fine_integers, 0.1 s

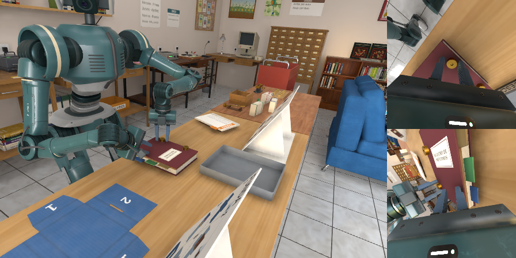R 372 -63 58, 0 82 -57, -1 -57 -82, 20. L 352 60 50, 0 1 -100, 86 51 0, 32. Base. Camera 893 -672 493, -43 81 -40, 86 50 8
37215,-6304,5836,-21722,141,55,1977,35196,6028,5025,-15492,-27251,-87,3185,0,0,0

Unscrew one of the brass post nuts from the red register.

37219,-6298,5445,-21756,167,96,2030,35239,6059,5010,-15492,-27256,-72,1885,-8,17,2
